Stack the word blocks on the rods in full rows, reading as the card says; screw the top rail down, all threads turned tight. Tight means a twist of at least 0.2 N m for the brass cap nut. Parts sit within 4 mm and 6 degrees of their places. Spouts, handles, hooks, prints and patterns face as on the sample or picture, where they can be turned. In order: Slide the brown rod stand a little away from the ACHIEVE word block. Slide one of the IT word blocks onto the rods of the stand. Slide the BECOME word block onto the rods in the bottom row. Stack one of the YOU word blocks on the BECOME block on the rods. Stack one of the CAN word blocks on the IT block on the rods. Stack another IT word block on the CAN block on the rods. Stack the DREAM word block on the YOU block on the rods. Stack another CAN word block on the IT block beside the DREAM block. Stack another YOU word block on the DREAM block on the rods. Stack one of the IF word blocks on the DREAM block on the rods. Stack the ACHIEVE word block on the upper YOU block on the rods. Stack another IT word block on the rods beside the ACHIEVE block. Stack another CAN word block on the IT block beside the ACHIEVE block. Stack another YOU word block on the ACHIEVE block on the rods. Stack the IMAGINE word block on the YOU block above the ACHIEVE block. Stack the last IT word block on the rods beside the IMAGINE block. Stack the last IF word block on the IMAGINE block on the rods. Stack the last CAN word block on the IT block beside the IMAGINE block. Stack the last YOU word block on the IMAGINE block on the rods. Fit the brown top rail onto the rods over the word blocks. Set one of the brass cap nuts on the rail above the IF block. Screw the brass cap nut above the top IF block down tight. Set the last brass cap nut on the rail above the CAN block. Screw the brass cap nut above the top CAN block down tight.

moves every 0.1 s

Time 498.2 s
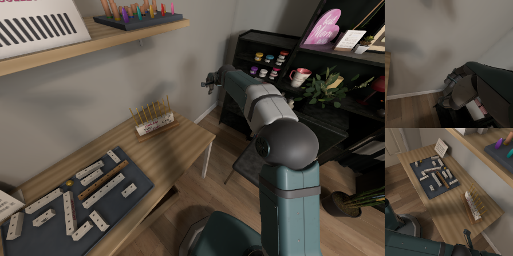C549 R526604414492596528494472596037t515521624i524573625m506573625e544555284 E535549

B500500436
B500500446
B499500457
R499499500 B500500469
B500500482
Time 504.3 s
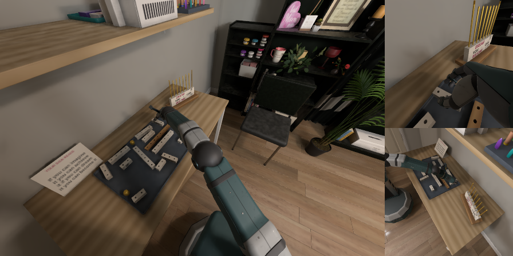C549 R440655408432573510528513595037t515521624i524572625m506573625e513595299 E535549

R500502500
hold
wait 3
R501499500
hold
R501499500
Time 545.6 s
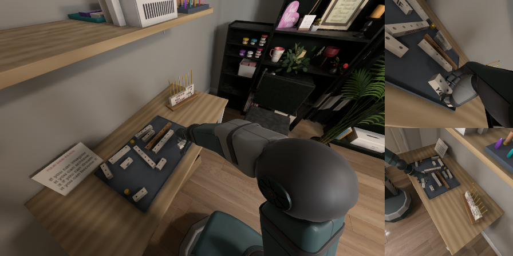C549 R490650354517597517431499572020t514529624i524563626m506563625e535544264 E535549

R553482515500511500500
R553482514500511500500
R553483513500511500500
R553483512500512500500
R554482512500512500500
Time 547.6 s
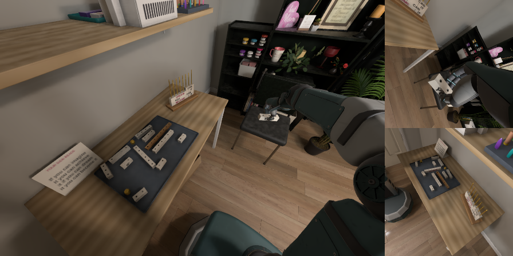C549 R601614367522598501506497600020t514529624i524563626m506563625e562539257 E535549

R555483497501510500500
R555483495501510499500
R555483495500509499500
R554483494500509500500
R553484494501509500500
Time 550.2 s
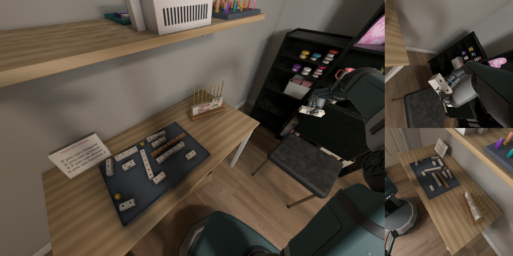C549 R642601363522598497531496595020t515529624i524563626m506563625e576544263 E535549

B570504557
B567504554
Rt501511497 B563503551
B558503546
B552502541
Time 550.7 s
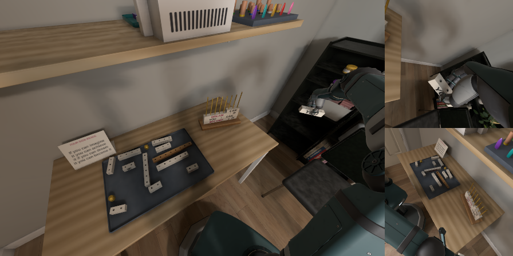C549 R642601363522598497531496595020t515529624i524563626m506563625e576544262 E535549

R499499499 B544502536
R500499499 B536502529
B527501523
R500499499 B519501513
B509501506
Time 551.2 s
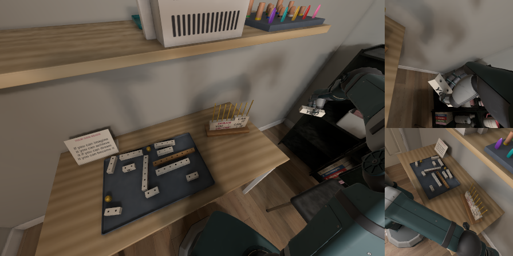C549 R642601363522598497532496595020t515529624i524563626m506563625e576544262 E535549

R500499498 B502501508
B499501518
R499499500 B500501535
R498500502 B500501550
B500501561
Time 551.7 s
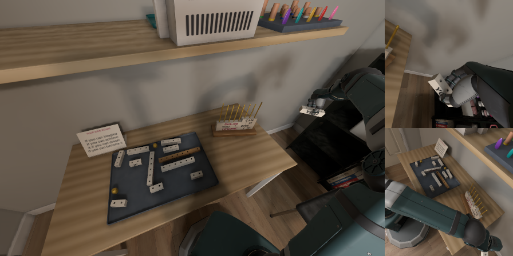C549 R642600363522598497531496595020t515529624i524563626m506563625e575544263 E535549

B500501569
B500501574
R500500501 B500501575
R499500500 B499501575
B499501570
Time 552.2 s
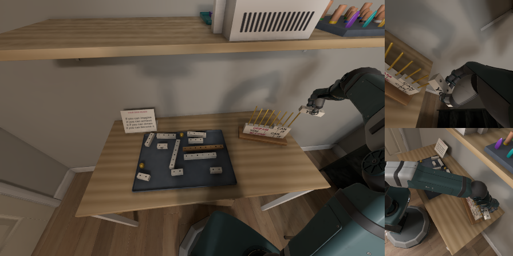C549 R642601363522598497531496595020t515529624i524563626m506563625e576544263 E535549

B499501562
B500501551
R501500500 B500501537
B500501521
R501500499
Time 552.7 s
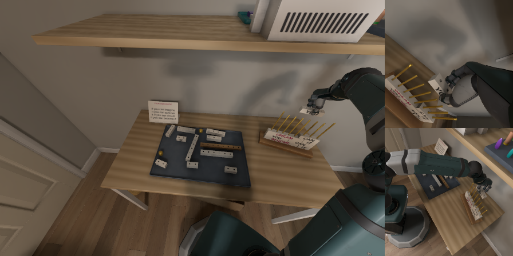C549 R642600363522598497531496595020t515529624i524563626m506563625e576544263 E535549

R501500499
hold
hold
Rt500511497m500496498
hold
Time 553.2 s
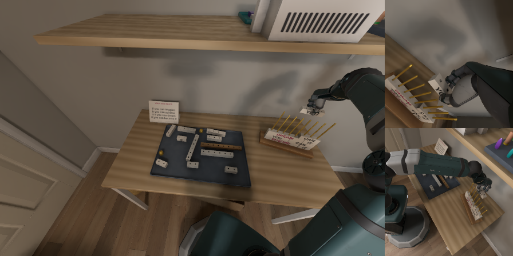C549 R642601363522597497532496595020t515529624i524563626m506563625e576544263 E535549

hold
B500500500 E496500
E481500
E464500
E457500
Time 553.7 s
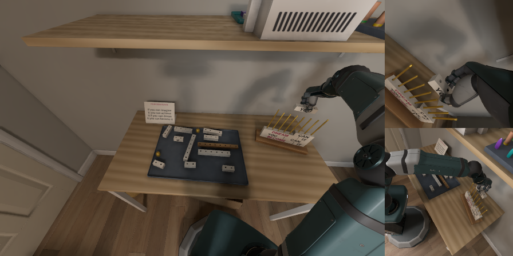C549 R634601371522598498526496597020t514529624i524563626m507563625e574544267 E532549

E467500
hold
hold
hold
Rt502511498i498493498
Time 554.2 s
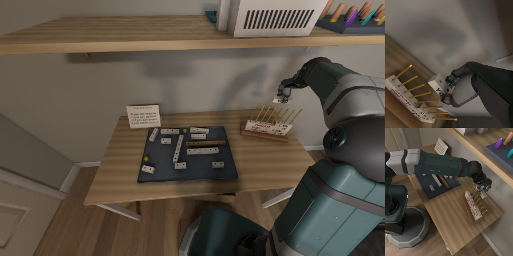C549 R617601385522598501515496599020t514529624i524563626m507563625e569544275 E526549

hold
hold
R499499500500501501500
R498499500500503503500
R498501500501504504500
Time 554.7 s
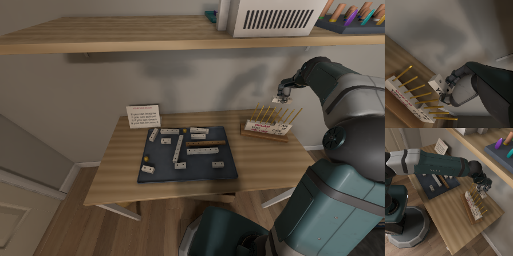C549 R617600385520598500517496599020t514529625i523563626m507563625e569544275 E526549

R498504501501504504500
R498506501
R499507500500501501500
R499506500
hold
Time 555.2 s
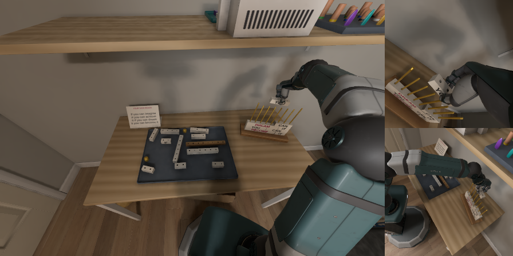C549 R616603386517599500521496598020t514529625i523563626m507563625e569545276 E526549

R500501500
hold
Rt503512497m500496499
R500500500
hold
hold
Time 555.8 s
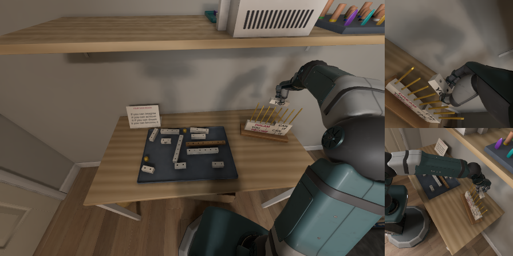C549 R616604386517599500521496598020t515529625i523563626m507563625e569545276 E526549

R500501500
R500503500
R500504500499500500500
R501504499
R501504499499500500500
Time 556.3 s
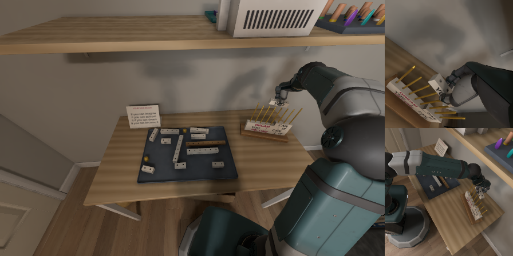C549 R616605385517599499521497598020t515529625i523563626m507563625e569545276 E526549

R500505500
R500505500499500500500
R500505500
R500504500499500500500
R500504500
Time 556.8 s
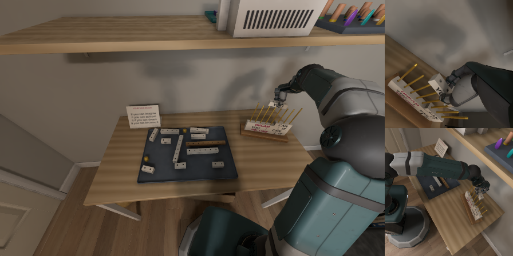C549 R616608385516599498520498598020t515529625i523563626m507563625e570545277 E526549

R500505500
R500505500
R500504500
R500504500
R500504500
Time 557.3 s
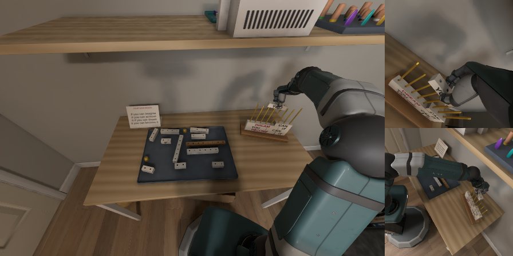C549 R616610386516599498520499598020t515529625i523563626m507563625e570546277 E526549

R500504500
R499503500
R499503500
R500502500
hold
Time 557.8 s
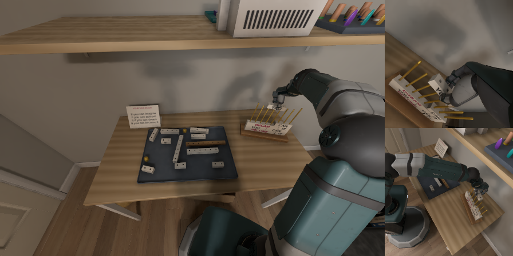C549 R616612386516599498520499598020t515529625i523563626m507563625e570546277 E526549

hold
hold
R500504500t501512497i500493498
R500510500
R500516500500500500500
R500520500
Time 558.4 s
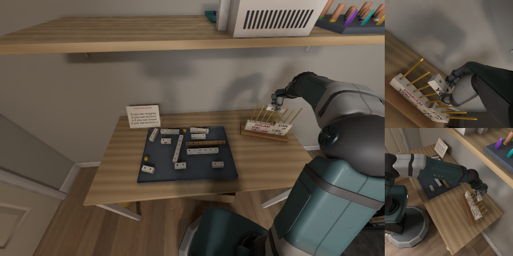C549 R616616386516599498520499598020t514529625i524563626m507563625e570546278 E526549

R500524500
R500527500
R500525500
R499521500
R499517500
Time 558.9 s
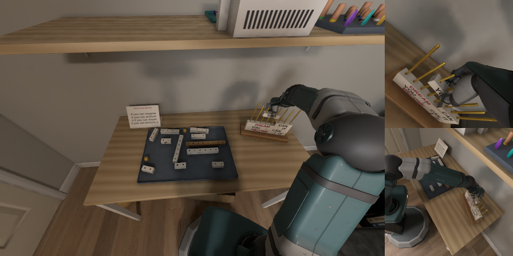C549 R616627386516599498520499598020t514529625i524563626m507563625e571548281 E526549

R500514500
R500509500
R500505500
hold
hold
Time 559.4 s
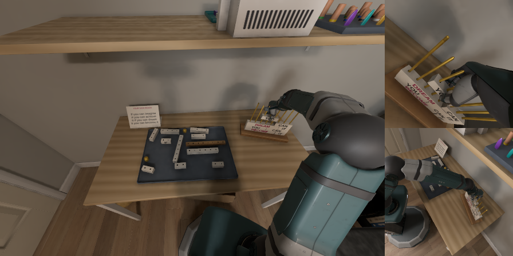C549 R616632386516599498520499598020t514529625i524563626m507563625e572549282 E526549

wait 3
Rt503512497
hold
hold
R500499501t501506498i499497499m500498499
Rt499500500i500499500m500499500
Rt500498500i500502500m500502500
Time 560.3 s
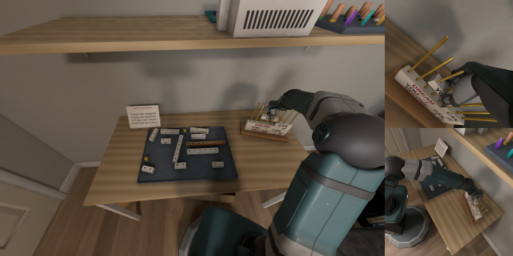C549 R616632386516599498520499598021t515528625i524563626m507563625e572549282 E526549

R500499500t500496500i500504500m500505500
Rt500493500i500509500m500509500
Rt501495500m500506500
Rt501498500i500504500
R500499500m499501500
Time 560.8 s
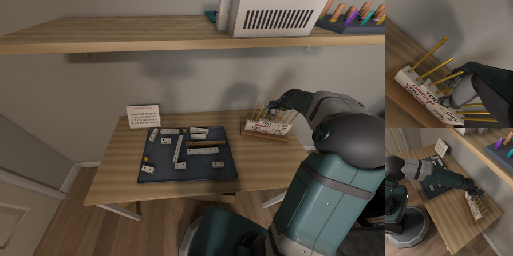C549 R616632386516599498520499598035t515521625i524572626m507571625e572549282 E526549

R500492500
R500481500
R500466500
R500455500
R500451500
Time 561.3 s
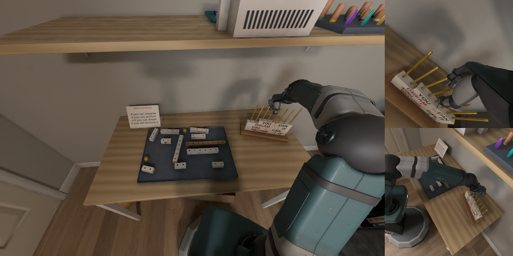C549 R616622386516599498520499598035t515522625i524572626m506572625e570547279 E526549

R499453500
R494461501
R487471501501500501500
R474484501502500503500
R462494502502499504500
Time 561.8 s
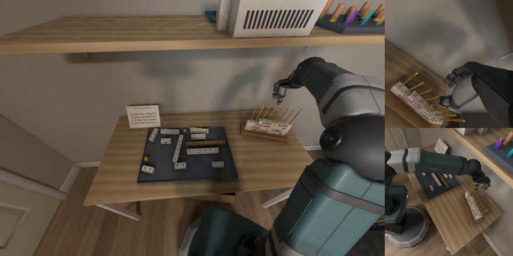C549 R610601386514599500520497598035t515522625i524572626m506572625e567544275 E526549

R452501502502498505500
R447504502503498505500
R448504501503499506500
R451504501503499506500
R453510500502498505500
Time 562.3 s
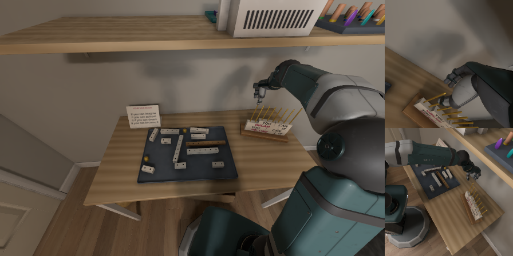C549 R585603387505600505518494598035t515522625i524572626m506572625e560541270 E526549

R451516499502498505500
R448519499502498506500
R447520498501498506500
R446521497501498506500
R446521496501498507500
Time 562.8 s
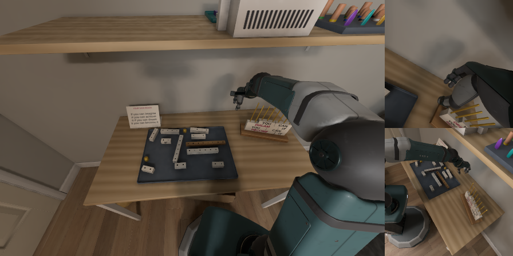C549 R559612387495600508514493599035t515522625i524572626m506572625e554539268 E526549

R446521495501498507500
R446521494501497507500
R446521494501497506500
R447520493501497507500
R447520492501497507500
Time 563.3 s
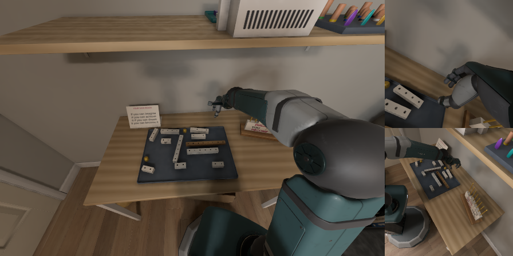C549 R531623384483598509511493599035t515522625i524572626m506572625e549540269 E526549

R446521491500497507500
R447521491500497507500
R447521490499497507500
R447520489499497507500
R447521488499497507500
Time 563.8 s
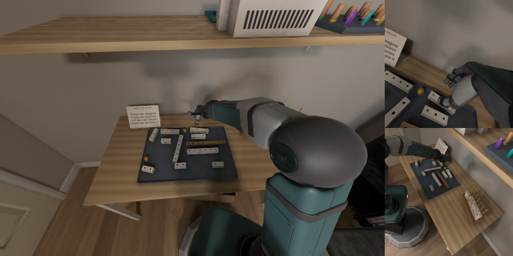C549 R504634379472596507506494600035t515522625i524572626m506572625e542542273 E526549

R448522487499497507500
R448522486499497507500
R448521486499497507500
R449521485498498507500
R452520485498498507500
